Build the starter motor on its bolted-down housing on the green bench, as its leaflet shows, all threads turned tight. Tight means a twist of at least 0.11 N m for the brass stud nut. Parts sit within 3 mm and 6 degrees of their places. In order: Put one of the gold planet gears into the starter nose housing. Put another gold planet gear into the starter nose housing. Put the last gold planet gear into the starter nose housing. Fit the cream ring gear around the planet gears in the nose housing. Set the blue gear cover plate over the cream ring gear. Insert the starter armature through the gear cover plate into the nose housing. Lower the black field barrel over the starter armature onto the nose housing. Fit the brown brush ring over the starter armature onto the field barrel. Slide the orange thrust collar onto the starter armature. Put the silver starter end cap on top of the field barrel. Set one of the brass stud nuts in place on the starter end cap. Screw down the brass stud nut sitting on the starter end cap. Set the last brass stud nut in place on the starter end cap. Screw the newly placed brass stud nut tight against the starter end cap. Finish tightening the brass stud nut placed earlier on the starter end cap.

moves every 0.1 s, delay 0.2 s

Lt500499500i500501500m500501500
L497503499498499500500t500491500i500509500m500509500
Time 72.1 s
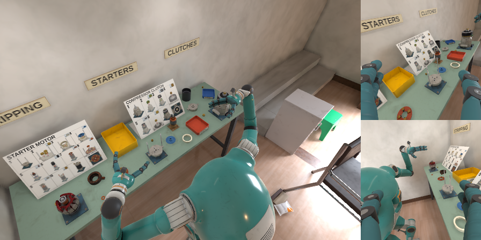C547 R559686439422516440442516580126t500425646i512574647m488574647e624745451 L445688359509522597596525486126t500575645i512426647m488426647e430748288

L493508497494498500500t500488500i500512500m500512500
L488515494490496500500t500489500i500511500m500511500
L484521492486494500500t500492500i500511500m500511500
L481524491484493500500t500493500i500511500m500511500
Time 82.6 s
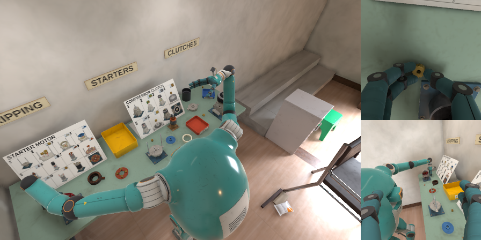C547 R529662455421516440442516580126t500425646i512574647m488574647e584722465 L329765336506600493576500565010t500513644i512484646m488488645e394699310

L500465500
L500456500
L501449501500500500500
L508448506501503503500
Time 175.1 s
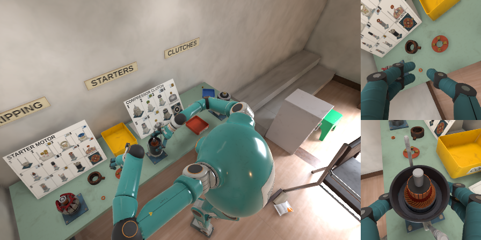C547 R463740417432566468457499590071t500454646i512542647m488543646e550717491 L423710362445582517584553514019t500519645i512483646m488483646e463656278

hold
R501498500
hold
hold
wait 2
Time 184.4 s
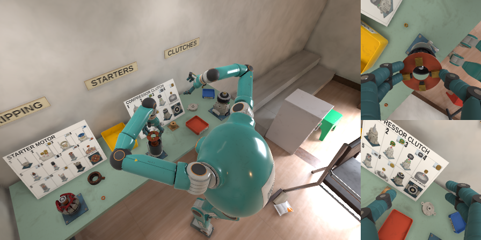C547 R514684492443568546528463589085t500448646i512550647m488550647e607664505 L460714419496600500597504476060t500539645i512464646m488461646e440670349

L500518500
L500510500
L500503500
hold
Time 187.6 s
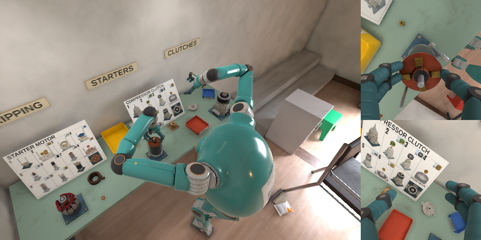C547 R514684492443568546528463589085t500448646i512550647m488550647e607664505 L460729419497600500597503475066t500542645i512460646m488459646e439677348

L500499500m500499500
L500494500
L500489500i500499500m500501500
L500484500t500499500i500498500
L500479500
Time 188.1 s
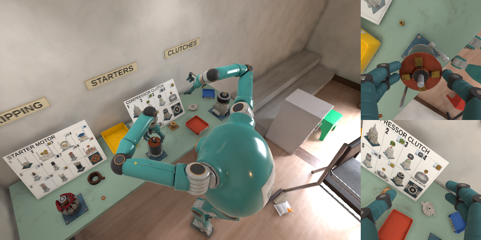C547 R514684492443568546528463589085t500448646i512550647m488550647e607664505 L460727419497600500597503475071t500546645i512459646m488456646e439676348

L500472500
L499470500
L500475500
L500484500
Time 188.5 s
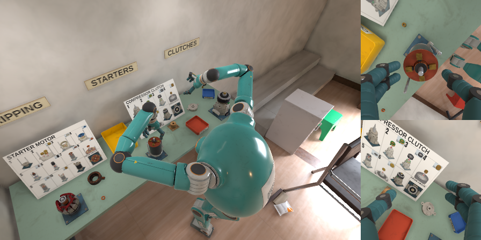C547 R514684492443568546528463589085t500448646i512550647m488550647e607664505 L460717419497600500597503476071t500545645i512457646m488457646e440670348

L500493500
L500498500
hold
hold
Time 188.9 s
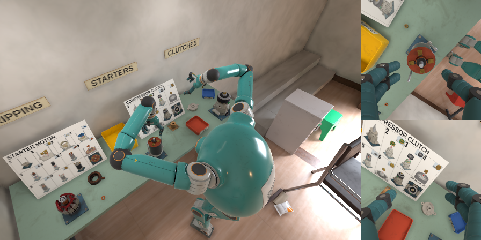C547 R514684492443568546528463589085t500448646i512550647m488550647e607664505 L460711419497600500597503476071t500545645i512457646m488457646e440668349

Li500499501m500499501
Lt500507502i500493502m500493502
Lt500516503i500485502m500486502
Lt500524501i500475500m500477500
Lt500522499i500480499m500477499
Lt500513498i500484498m500484498
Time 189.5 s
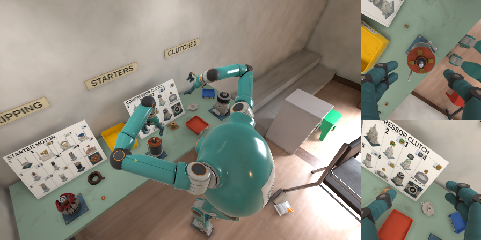C547 R514684492443568546528463589085t500448646i512550647m488550647e607664505 L460711419497600500597503476092t500556648i512446649m488446648e440668349

Lt500508498
hold
Lt500502500
L498502496500500501500t500493500i500507500m500506500
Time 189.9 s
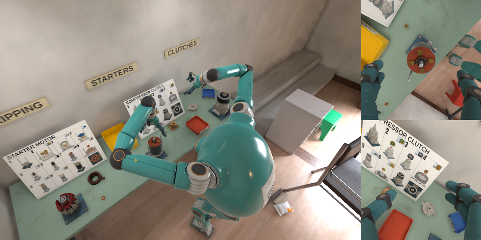C547 R514684492443568546528463589085t500448646i512550647m488550647e607664505 L460711419497600500597503476126t500574646i512426647m488427647e440668349

L494505488502499503500t500487500i500512500m500512500
L489510477503497505500i500511499m500511499
L484514466505495507500t500491499i500510499m500511499
L480517458506495509500t500493500i500511500m500511500
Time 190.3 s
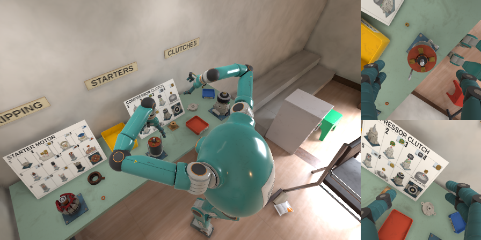C547 R514684492443568546528463589085t500448646i512550647m488550647e607664505 L458713415494600502597506477113t500566646i512435647m488436647e439669342

L479518455506495510500t500494500i500512500m500513500
L479519455506494510500t500494500i500512500m500513500e509498440
L478520456506494509500t500493500i500512497m500512495
L477519456506494509500t500493499i500512491m500512489
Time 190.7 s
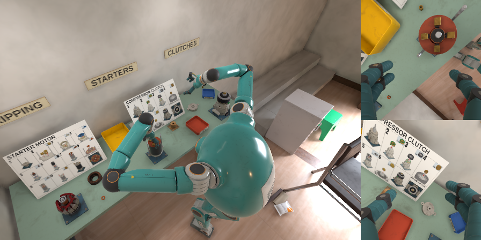C547 R514684492443568546528463589085t500448646i512550647m488550647e607664505 L449720397480598510597521486091t500557646i512449647m488450646e440670317

L476520456506494509500t500492499i500513485m500513485
L474519458505494508500t500491497i500512487m500511489
L471519461502494507500t500490493i500511492m500510494
L467520465500494503500t500490490i500503498m500503499
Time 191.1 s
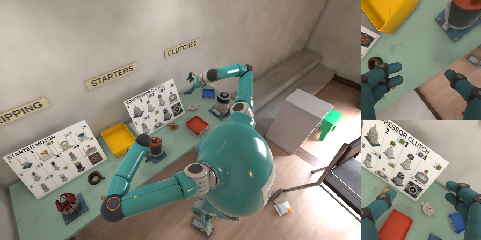C547 R514684492443568546528463589085t500448646i512550647m488550647e607664505 L438729378466593517594535497064t500548645i512466635m488467634e449668292

L463520469499494497500t500487487i500505500m500504500
L459519471498494492500t500489491m500503500
L458519473497494489500t500492495
L457520475496494487500t500496499i500501500m500501500
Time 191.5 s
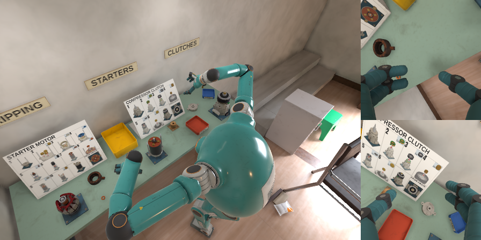C547 R514684492443568546528463589085t500448646i512550647m488550647e607664505 L423738363465593513594535505042t500533633i512473631m488474631e456666283

L457520476495494486500t500505503i500502499m500502499
L457520476495494486500t500498500i500501500m500500499e485514518
L457521476495495486500
L463522479496495488500m500499500
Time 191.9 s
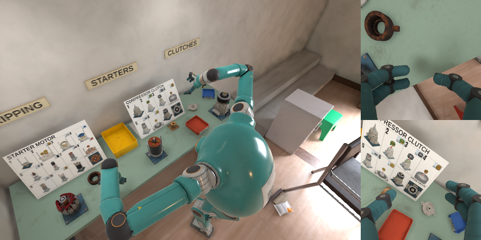C547 R514684492443568546528463589085t500448646i512550647m488550647e607664505 L404747351484599504598515512037t500530632i512476631m488476630e451672288

L477523486497496493500
L488519493498498497500
L496510497
hold
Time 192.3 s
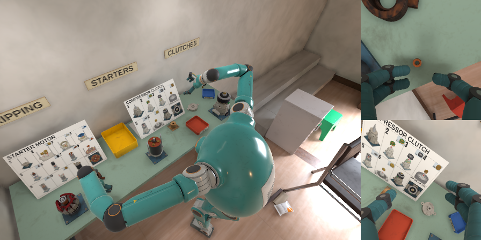C547 R514684492443568546528463589085t500448646i512550647m488550647e607664505 L392756344500600499598501518033t500526630i512476631m488475630e446679297

hold
hold
L499509500
L498518500
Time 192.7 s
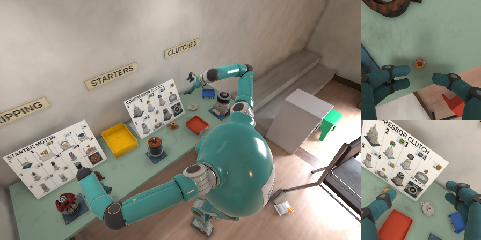C547 R514684492443568546528463589085t500448646i512550647m488550647e607664505 L391757343500600498598501518033t500526630i512476631m488475630e446680297

L499524499
L500524500
L500520500
L500513500
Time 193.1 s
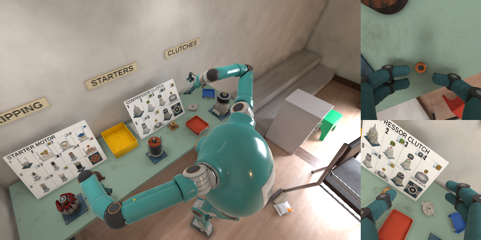C547 R514684492443568546528463589085t500448646i512550647m488550647e607664505 L391765343500600498598501518033t500526630i512476631m488475630e445684299

L500506500
L500502500
hold
hold
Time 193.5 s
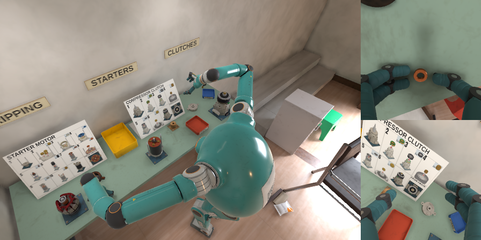C547 R514684492443568546528463589085t500448646i512550647m488550647e607664505 L391770343499600498598501518033t500526630i512476631m488475630e445686299

Li500499500
hold
L500501500t500499500
hold
Lt500495500i500505500m500504501
L499502500
Li500505500m500505500
L500501500t500497500i500505500m500505500
Li500505500m500505500
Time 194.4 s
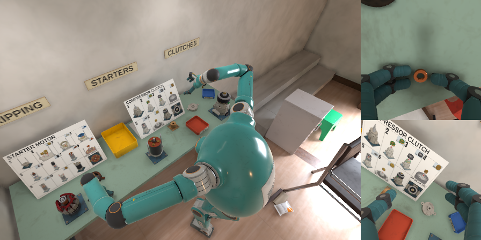C547 R514684492443568546528463589085t500448646i512550647m488550647e607664505 L390770343499600498598501518026t500522630i512480631m488478631e445686299

Lt500498500i500505500m500505500
L500501500t500497500i500505500m500505500
Lt500497500i500505500m500505500
Lt500496500i500505500m500505500
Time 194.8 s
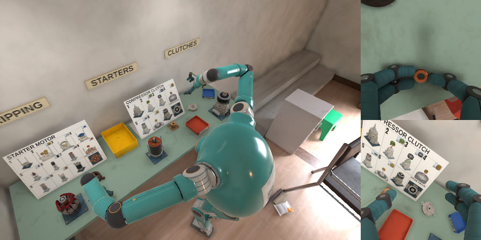C547 R514684492443568546528463589085t500448646i512550647m488550647e607664505 L391770343499600498598501518018t500519629i512485630m488484630e445686299

L500502500t500501500i500499500m500505500
Lt500500499i500501500m500501500
Lt500498499i500502499m500501499
L501501500t500496498i500503498m500502498
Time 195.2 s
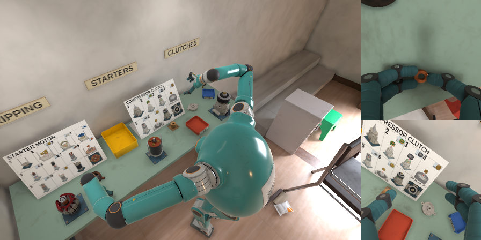C547 R514684492443568546528463589085t500448646i512550647m488550647e607664505 L390770343499600498598501518013t500518629i512487631m488488631e445686299

Li500503499m500502499
Lt500496499i500504499m500503499
L500501500
hold
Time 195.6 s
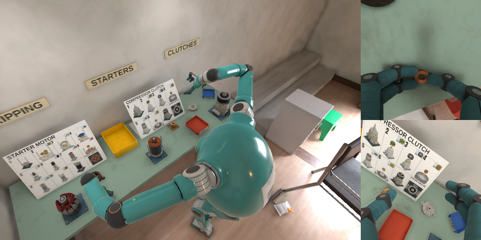C547 R514684492443568546528463589085t500448646i512550647m488550647e607664505 L391770343499600498598501518012t500517629i512488630m488488630e445686299

hold
L500494500
L501487500
L503476502500501501500
L509468505501503503500
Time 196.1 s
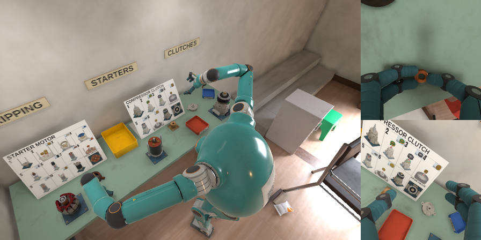C547 R514684492443568546528463589085t500448646i512550647m488550647e607664505 L391769343499600498598501518012t500517629i512488631m488488631e445685298

L520463512502507507500
L531464517503511510500
L537466520503512512500
L539468521503512513500
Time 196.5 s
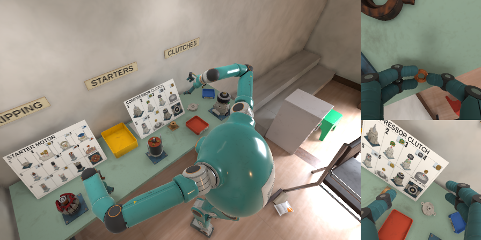C547 R514684492443568546528463589085t500448646i512550647m488550647e607664505 L399753348489599501599511508012t500517629i512488631m488488631e449675290

L539469523503513513500
L540470523502514513500
L541471524501513512500
L541473526500513511500
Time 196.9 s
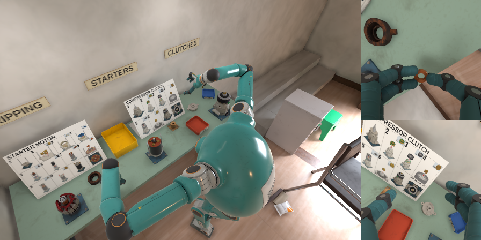C547 R514684492443568546528463589085t500448646i512550647m488550647e607664505 L413741357472596509596528493012t500517629i512488631m488488631e456666283

L539479529499514507500
L538484533498515502500
L534487539496515497500e475510535
L530487543493515493500e471509547
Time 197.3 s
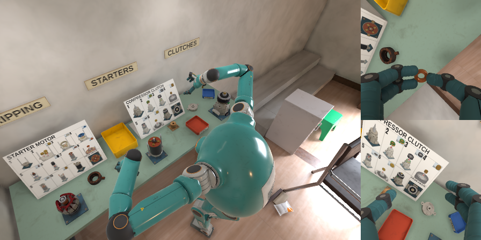C547 R514684492443568546528463589085t500448646i512550647m488550647e607664505 L431730369461591516587541474012t500517629i512488631m488488631e453666287

L526485546491515491500
L524481546491515491500
L524483546491514490500i500505497
L522479546492514490500
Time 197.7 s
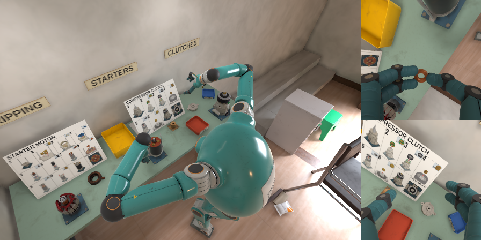C547 R514684492443568546528463589085t500448646i512550647m488550647e607663505 L444723388474596513582529450012t500517629i512488631m488488631e441670311

L522480546492514490500
L522483545493514490500
L518500537494511492500
L513519527496508494500
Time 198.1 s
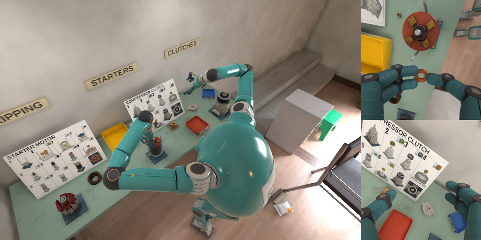C547 R514684492443568546528463589085t500448646i512550647m488550647e607663505 L455715408490599503572509431012t500517629i512488631m488488631e439669338

L507526515499505497500
L502523504
L500513499
hold
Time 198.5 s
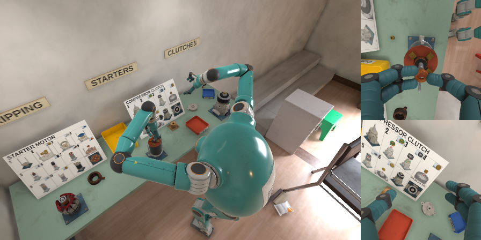C547 R514684492443568546528463589085t500448646i512550647m488550647e607663505 L460722418498600498564500424012t500517629i512488631m488488631e440675347

hold
hold
hold
L499501500
L499502500
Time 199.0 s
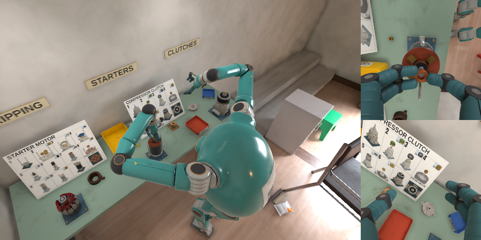C547 R514684492443568546528463589085t500448646i512550647m488550647e607663505 L460724417497600499564501424012t500517629i512488631m488488631e439675347

L499504500
L500505500
L500506500
L500506500
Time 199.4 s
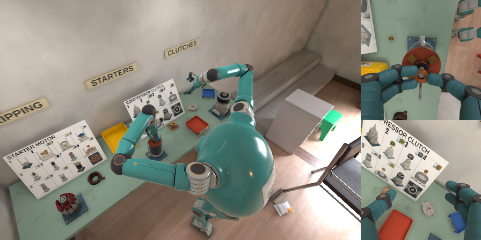C547 R514684492443568546528463589085t500448646i512550647m488550647e607663505 L460725417498600499564501424012t500517629i512488631m488488631e439676347

L500506500
L500505500
L500505500
L500506500
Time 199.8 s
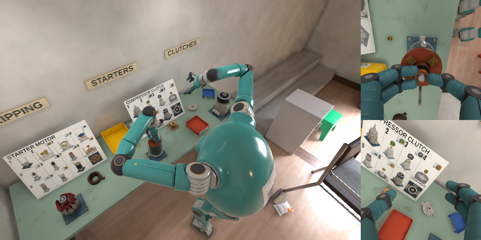C547 R514684492443568546528463589085t500448646i512550647m488550647e607663505 L460728417497600499564501424012t500517629i512488631m488488631e439678347

L500506500
L500504500
hold
L500500500
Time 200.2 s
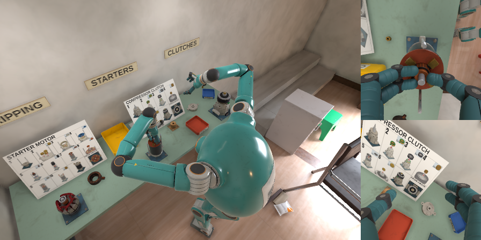C547 R514684492443568546528463589085t500448646i512550647m488550647e607663505 L460730417497600499564501424012t500517629i512488631m488488630e439679346

hold
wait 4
R502508506498500498500t500508500i500495500m500494500 Lt500498500i500503498m500502499
R504518512496500495500t500514500i500489500m500488500 L500499500t500499500i500501500m500501500
R506528519493501491500i500488500m500488500 L500495500t500501500i500499500m500499500
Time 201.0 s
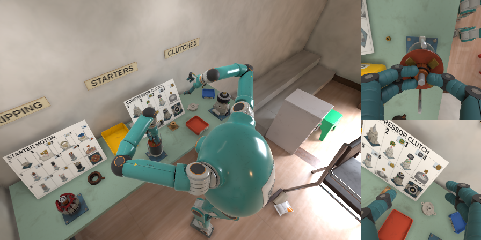C547 R514685493444569545528464589082t500450646i512550647m488549647e609663505 L460730417497600499564501424012t500517630i512488631m488488631e439679347

R508536525491501489500i500488500m500488500 L499488499t500503500i500497500m500497500
R509540527490501488500t500504500i500488500m500488500 L497481496501499501500t500504500i500496500m500496500
R509541528489501487500t500505500i500494500m500495500 L495477491502497502500t500501500i500494500m500495500
R509541528489501487500t500505500i500495500m500495500 L488480480505494505500i500496500m500496500
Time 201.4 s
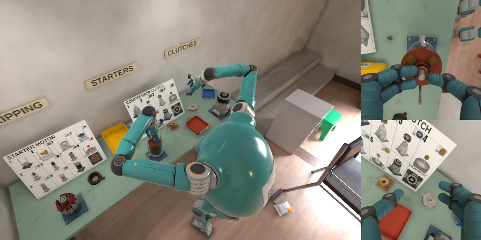C547 R518700502456582536524472593056t500462646i512535647m488535647e614663503 L459725417497600500565502424017t500520630i512486631m488486631e439676346

R509542528490501487500t500505500i500496500m500497500 L482485471508491508500
R509542527491501487500t500501500i500499500m500499500 L479490466509489510500
R508542527491502487500t500507499i500494499m500494499 L479493465509489510500
R508542528490502487500t500503500i500499500m500499500 L478495463508489509500
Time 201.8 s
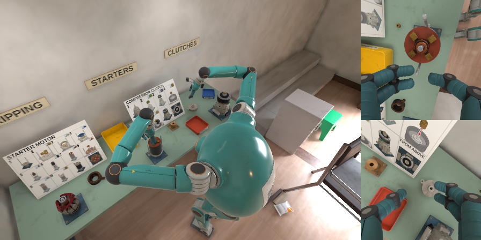C547 R522719514473594522521483596046t500467646i512530647m488530647e612670505 L452718406485598510573517434020t500519630i512482631m488482631e438672329

R509542528490501487500t500506499i500495499m500495499 L476494461506488509500
R508542526491501488500t500499500i500501500m500501500 L475493460503487510500
R507541523493501489500t500499500 L475493460501487510500
R505535515496501492500 L475493460503487509500e521484458
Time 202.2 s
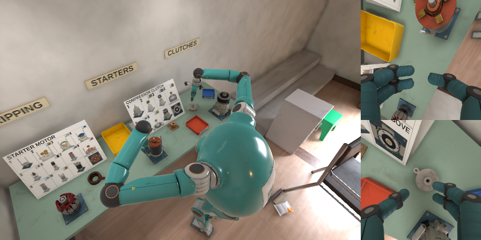C547 R526737526492599507521494598038t500472645i512527646m488527646e604681508 L441715389469594515579534450020t500519630i512482631m488482631e443668307

R503525507498501496500 L475494460506487509500
R501513503 L476494460507488510500
L478494463508490509500
L482495472507492507500
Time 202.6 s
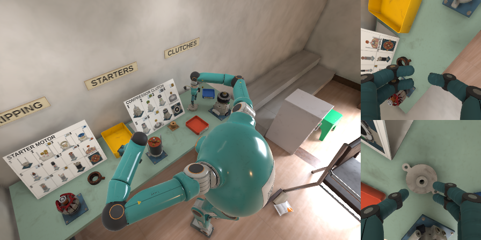C547 R528749530499600503522498598041t500471645i512528646m488528646e600687508 L429712371453587515581549469020t500519630i512482631m488482631e453661288

L488497480505495505500
R500500500 L493498490502497503500
L498499497
L500500500500500500500
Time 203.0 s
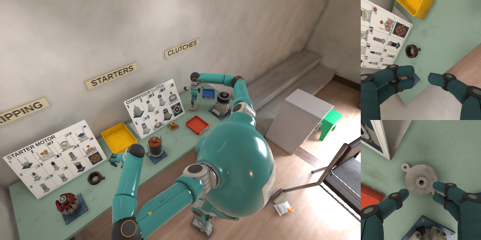C547 R528749530499600503522497598041t500471645i512528646m488528646e600687508 L423710362445582518579558480020t500519630i512482631m488482631e463656278

L500500500
hold
R500501500
R500508501500499500500
R499517501500498500500
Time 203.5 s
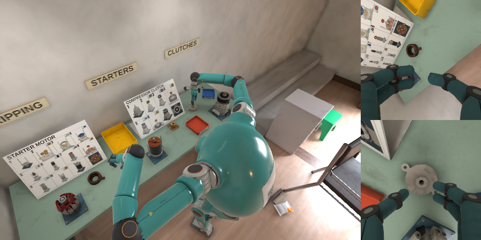C547 R528749530499600503522497598041t500471645i512528646m488528646e600687508 L423710362445582518579558480020t500519630i512482631m488482631e463656278

R499523501
R500524501
R500519501
R500513500
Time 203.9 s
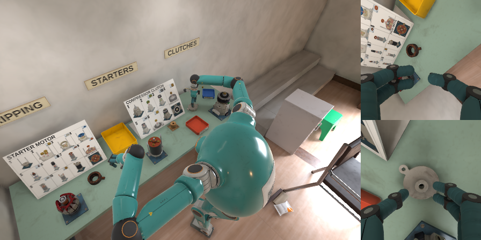C547 R528756531499600503520497598041t500471645i512528646m488528646e599691508 L423710362445582518579557480020t500519630i512482631m488482631e463656278

R500506500
hold
hold
Rt500503500i500496500m500496500
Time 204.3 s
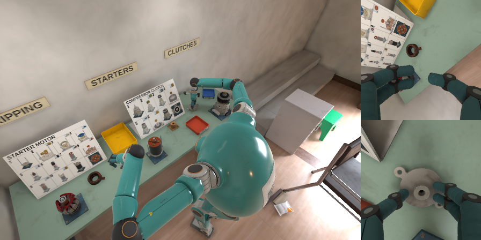C547 R528761531499600503520497598040t500471645i512528646m488528646e599692508 L423710362445582518579558480020t500519630i512482631m488482631e463656278

Rt500511500i500488500m500489500
Rm500489500
Rt500511500i500490500m500490500
Rt500503499i500497499m500497499
Rt500508497i500493497m500494497
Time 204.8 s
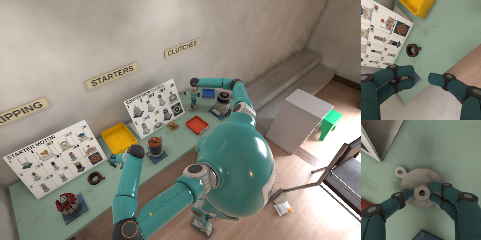C547 R528761531499600503520498598022t500480645i512519647m488519647e599692508 L423710362445582518579557480020t500519630i512482631m488482631e463656278

Rt500514494i500489496m500489496
Rt500514494i500489496m500489496
Rt500515494i500488496m500488496
Ri500488496
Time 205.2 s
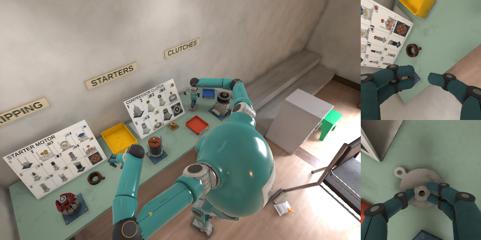C547 R528761531499600503520497598018t500482644i512517646m488517646e599693508 L423710362445582518579558480020t500519630i512482631m488482631e463656278

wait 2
R501495501
R500487500
R498477496501499501500
R497471489501499502500
R494470475502499505500
